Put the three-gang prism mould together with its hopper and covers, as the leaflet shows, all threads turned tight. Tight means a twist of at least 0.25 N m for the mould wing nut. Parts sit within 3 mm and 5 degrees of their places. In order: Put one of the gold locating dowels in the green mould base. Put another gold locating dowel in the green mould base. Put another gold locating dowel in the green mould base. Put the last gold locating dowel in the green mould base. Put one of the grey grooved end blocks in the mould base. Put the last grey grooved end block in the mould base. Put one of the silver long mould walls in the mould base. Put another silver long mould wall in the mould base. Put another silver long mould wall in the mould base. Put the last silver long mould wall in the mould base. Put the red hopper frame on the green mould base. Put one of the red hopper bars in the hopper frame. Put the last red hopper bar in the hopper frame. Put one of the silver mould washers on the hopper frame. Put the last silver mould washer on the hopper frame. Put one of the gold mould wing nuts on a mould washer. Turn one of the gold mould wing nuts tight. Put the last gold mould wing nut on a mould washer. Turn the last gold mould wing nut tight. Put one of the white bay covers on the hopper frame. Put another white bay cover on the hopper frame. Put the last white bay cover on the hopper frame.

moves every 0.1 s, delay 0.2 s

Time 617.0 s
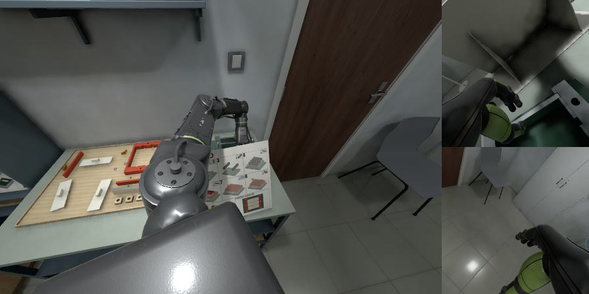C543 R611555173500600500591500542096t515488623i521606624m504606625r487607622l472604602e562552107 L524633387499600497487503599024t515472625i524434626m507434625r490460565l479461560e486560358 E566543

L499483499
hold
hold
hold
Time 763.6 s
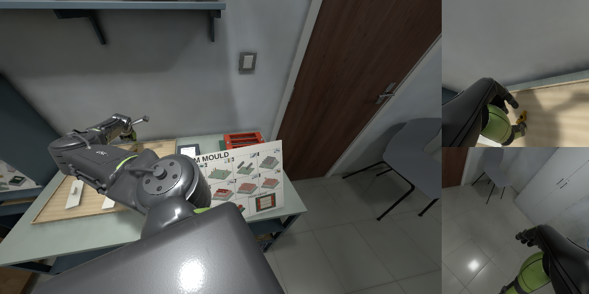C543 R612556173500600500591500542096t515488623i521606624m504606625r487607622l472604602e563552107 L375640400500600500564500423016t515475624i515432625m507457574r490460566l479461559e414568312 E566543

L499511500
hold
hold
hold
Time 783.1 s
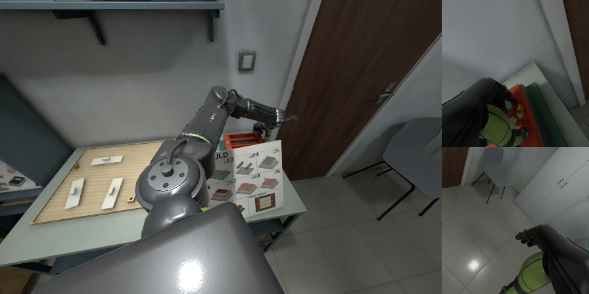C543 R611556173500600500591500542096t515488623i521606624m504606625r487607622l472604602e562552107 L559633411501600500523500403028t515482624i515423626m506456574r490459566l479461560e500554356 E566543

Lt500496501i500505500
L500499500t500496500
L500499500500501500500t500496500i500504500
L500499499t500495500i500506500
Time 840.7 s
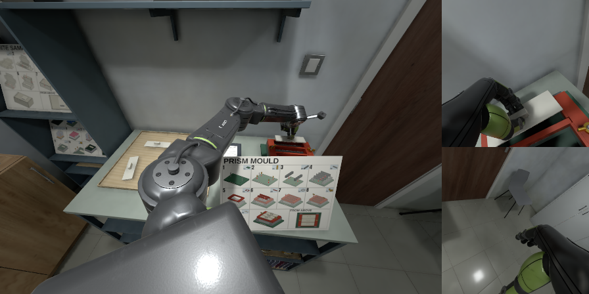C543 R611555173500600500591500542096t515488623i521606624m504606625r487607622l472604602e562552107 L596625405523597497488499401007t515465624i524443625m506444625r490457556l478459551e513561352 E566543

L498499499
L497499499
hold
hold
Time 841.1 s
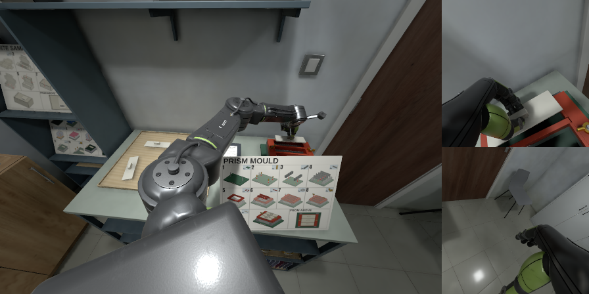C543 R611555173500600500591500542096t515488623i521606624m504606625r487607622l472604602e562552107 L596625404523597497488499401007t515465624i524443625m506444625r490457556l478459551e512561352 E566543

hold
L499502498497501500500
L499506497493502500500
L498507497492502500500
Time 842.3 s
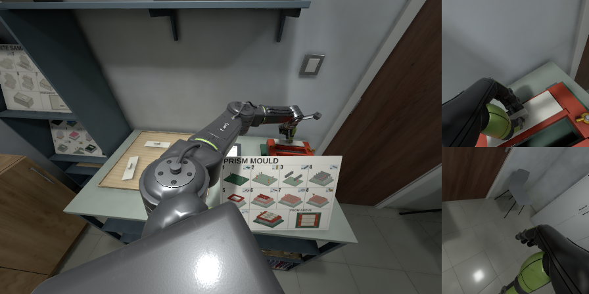C543 R611555173500600500591500542096t515488623i521606624m504606625r487607622l472604602e562552107 L596630403522596485484488402007t515466624i524443625m506444625r490457556l478459551e514564351 E566543

L499500498506500499500e497497503
L498500497507500499500
L498501497506500499500
L499502498503500499500
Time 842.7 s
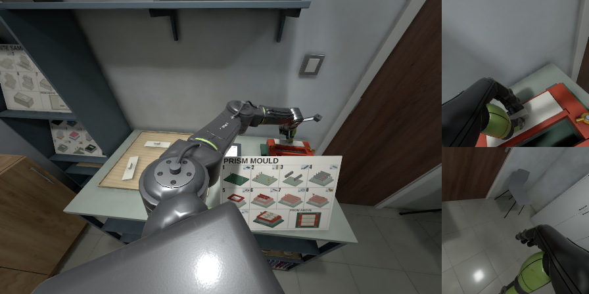C543 R611555173500600500591500542096t515488623i521606624m504606625r487607622l472604602e562552107 L596630403523597493484496401007t515466625i523443625m506444625r490457556l478459551e513563352 E566543

L499502499
L499501499
hold
hold
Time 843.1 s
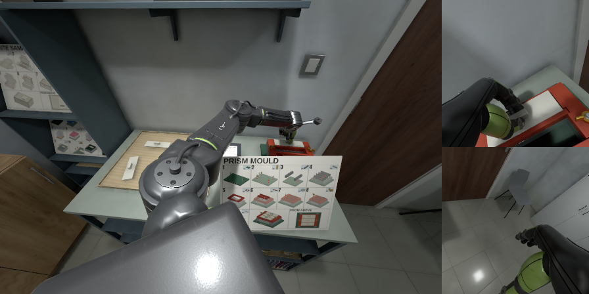C543 R611555173500600500591500542096t515488623i521606624m504606625r487607622l472604602e562552107 L596631403524597494484498401008t515466625i524443625m506444625r490457556l478459551e512563352 E566543

Lt500493498i500502499m500505498
Lt500501500i500501500m500501500
Lt500502500i500498500m500498500
Lt500504500i500496500m500496500
Lt500507500i500491500m500490500r500501502l500501501
Lt500505500m500489501r500500504l500502505
Lm500490501r500501504
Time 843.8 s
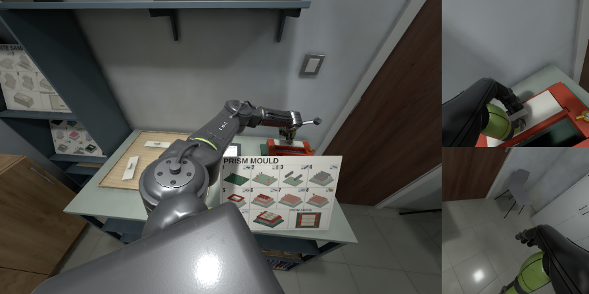C543 R611555173500600500591500542096t515488623i521606624m504606625r487607622l472604602e562552107 L596631403524597494484498401020t515472625i524436625m506438624r490458557l478459551e512563352 E566543

Lm500493501
Lt500499500m500495501r500503504l501500502
Lr500502504
L499497500r500501505l501500502
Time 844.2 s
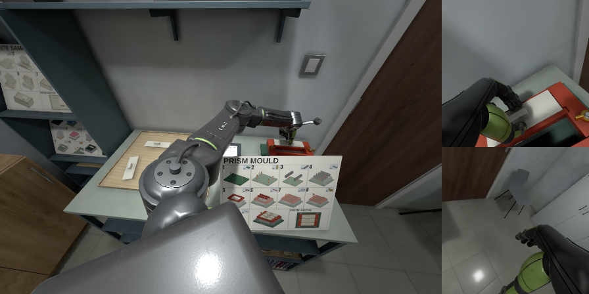C543 R611555173500600500591500542096t515488623i521606624m504606625r487607622l472604602e562552107 L596631403524597494484498401026t515473625i524433626m506432625r490459561l478461556e512563352 E566543

L499491500m500498501r500500502l500500502
L500484500m500501501r500500502
L499478499m500503500l500500502
L491474501500498500500m500504500
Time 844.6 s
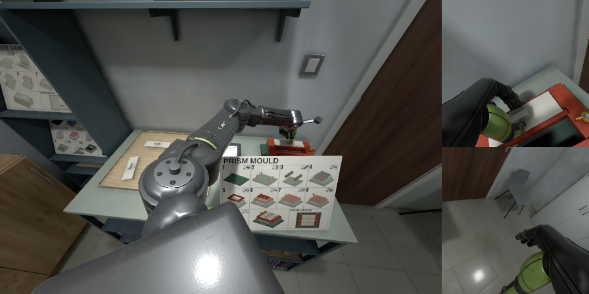C543 R611555173500600500591500542096t515488623i521606624m504606625r487607622l472604602e562552107 L596628403524597494484498401026t515473625i524433626m506430626r490460566l478461558e511562352 E566543

L478472503500495501500e481482508
L465479505500491501500
L453492507500488501500
L447501509500486502500
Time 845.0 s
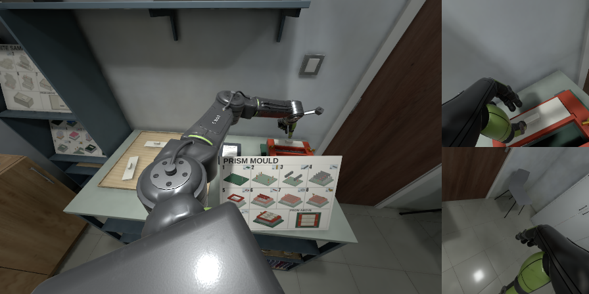C543 R611555173500600500591500542096t515488623i521606624m504606625r487607622l472604602e562552107 L585618404523597497495498400024t515472625i524433626m506434626r490460566l479461560e502555356 E566543

L446502509499486502500
L446503508499486502500
L446503508499486502500
L447503508499486502500
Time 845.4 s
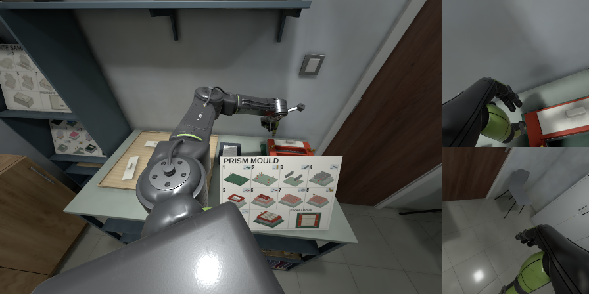C543 R611555173500600500591500542096t515488623i521606624m504606625r487607622l472604602e562552107 L564619408521598501514498401024t515472625i524433626m506434626r490460566l479461560e486555358 E566543

L446503508500486502500
L446502507500486502500
L446502506499486502500
L446502505499486502500
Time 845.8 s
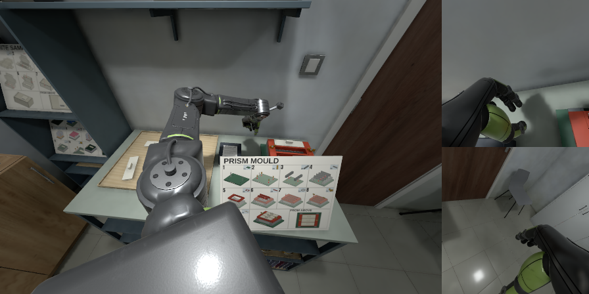C543 R611555173500600500591500542096t515488623i521606624m504606625r487607622l472604602e562552107 L540621411518598504535498406024t515472625i524433626m506434626r490460566l479461560e471555357 E566543

L445503503499486502500
L446503501499486502500
L446502499499485502500
L446502497499486502500
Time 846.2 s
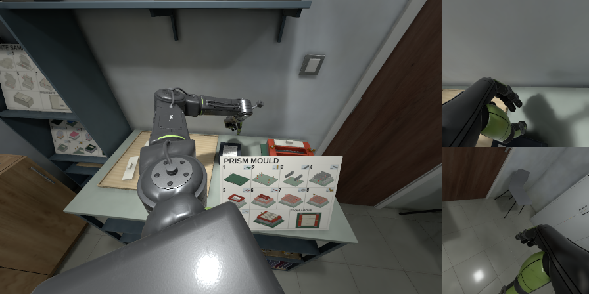C543 R612555173500600500591500542096t515488623i521606624m504606625r487607622l472604602e562552107 L513623413514599507557497418024t515472625i524433626m506434626r490460566l479461560e457555354 E566543

L446502495499486502500e472499487
Re501500500 L446503493499486502500e471502486
L446503492499486501500
L447502491499486501500
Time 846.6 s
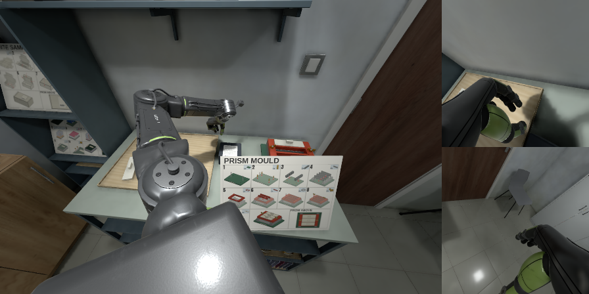C543 R612555173500600500591500542096t515488623i521606624m504606625r487607622l472604602e563551107 L489624411510599508573498432024t515472625i524433626m506434626r490460566l479461560e445554348 E566543

L447502489498487502500
Re500499500 L448502487498487502500e475500481
L448503485499487501500e475502479
L449503484499487501500
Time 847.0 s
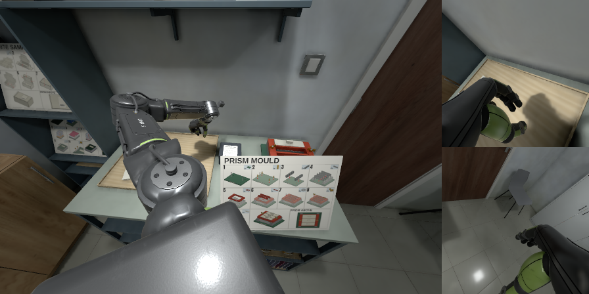C543 R612555173500600500591500542096t515488623i521606624m504606625r487607622l472604602e563552107 L466626406507600507586498448024t515472625i524433626m506434626r490460566l479461560e433554340 E566543

L449502483498487501500
L450502482498487501500
L450502481499487501500
L450502479499487501500e481499476
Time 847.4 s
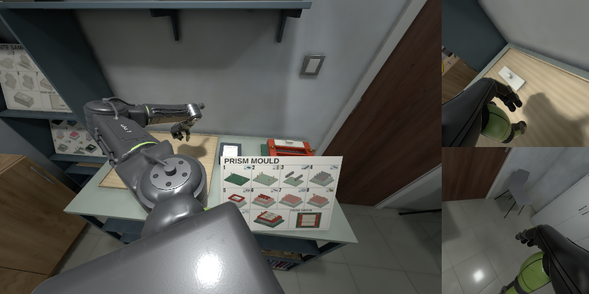C543 R612555173500600500591500542096t515488623i521606624m504606625r487607622l472604602e563552107 L446628399505600506593498464024t515472625i524433626m506434626r490460566l479461560e423553330 E566543

L451502478498488501500e483500476
L451502479498488501500e485499477
L451502479498487501500e487497478
L452502479498487501500e488499478
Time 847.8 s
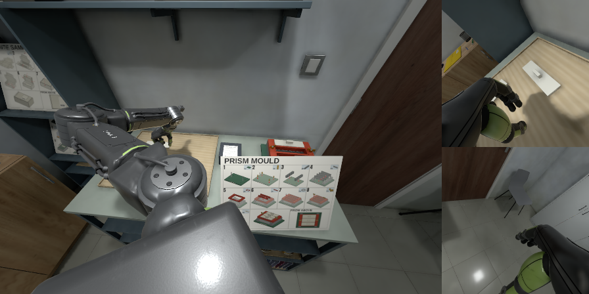C543 R612555173500600500591500542096t515488623i521606624m504606625r487607622l472604602e563551107 L424629390503600505598498483024t515472625i524433626m506434626r490460566l479461560e416552320 E566543

L451502478498488501500
L451502478499488501500
L452502479499487501500
L454505480498488501500
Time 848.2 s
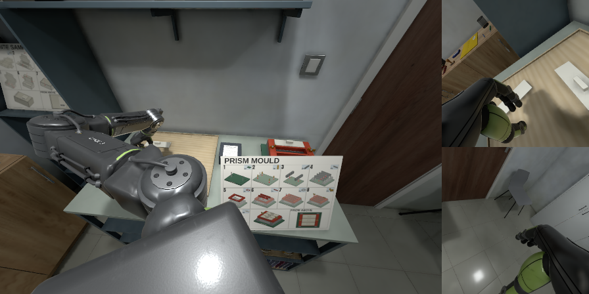C543 R612555173500600500591500542096t515488623i521606624m504606625r487607622l472604602e563551107 L399631379501600503600499504024t515472625i524433626m506434626r490460566l479461560e411552311 E566543

L457510481498489501500
L468514486499492501500
L484518493500496501500
L496515498
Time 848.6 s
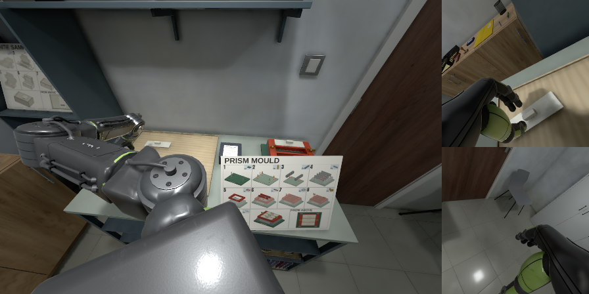C543 R612555173500600500591500542096t515488623i521606624m504606625r487607622l472604602e563551107 L382636372501600500598499519024t515472625i524433626m506434626r490460566l479461560e410554307 E566543

hold
hold
hold
hold
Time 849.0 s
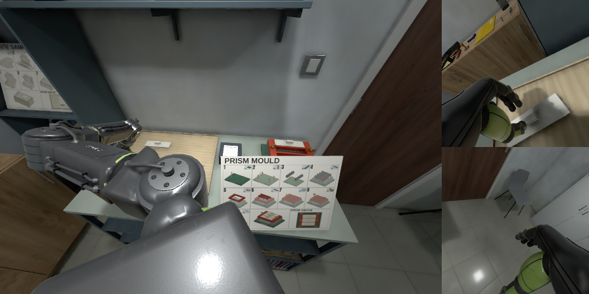C543 R612555173500600500591500542096t515488623i521606624m504606625r487607622l472604602e563551107 L382639372500600501598500519024t515472625i524433626m506434626r490460566l479461560e410556308 E566543

hold
hold
L502499501
hold
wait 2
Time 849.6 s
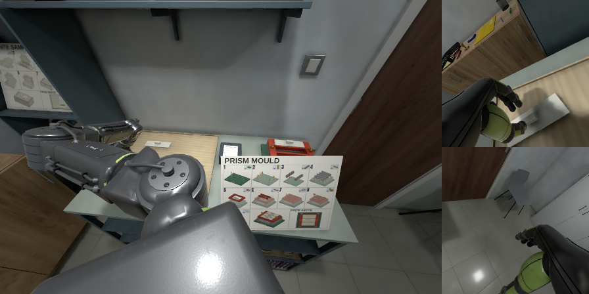C543 R612555173500600500591500542096t515488623i521606624m504606625r487607622l472604602e563551107 L382639372500600501598500519024t515472625i524433626m506434626r490460566l479461560e410556308 E566543

L502506501500499500500
L502513502500499499500
L502515503
L501515501
L501513500
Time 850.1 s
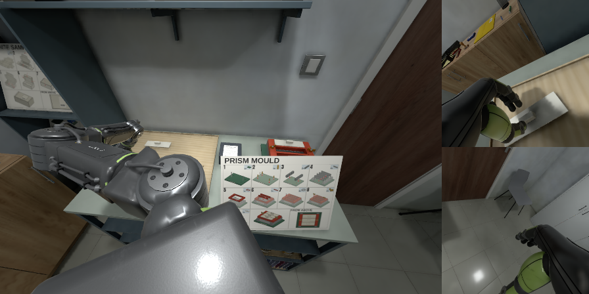C543 R612555173500600500591500542096t515488623i521606624m504606625r487607622l472604602e563551107 L382644373501600501598499520024t515472625i524433626m506434626r490460566l479461560e411559310 E566543

L501510500
L501505500
L501501500
hold
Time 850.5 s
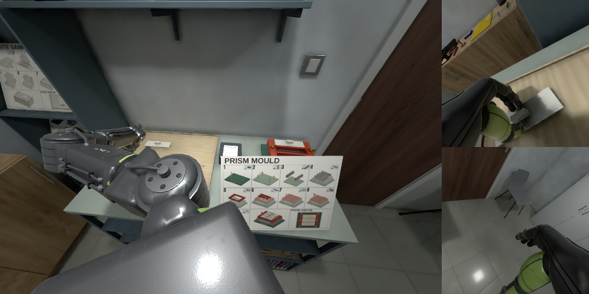C543 R612555173500600500591500542096t515488623i521606624m504606625r487607622l472604602e563551107 L382649373501600501598499520024t515472625i524433626m506434626r490460566l479461560e412562311 E566543

hold
Lt500494500i500506500m500506500
hold
Lt500494500i500506500m500506500
Lt500494499i500506499m500506499
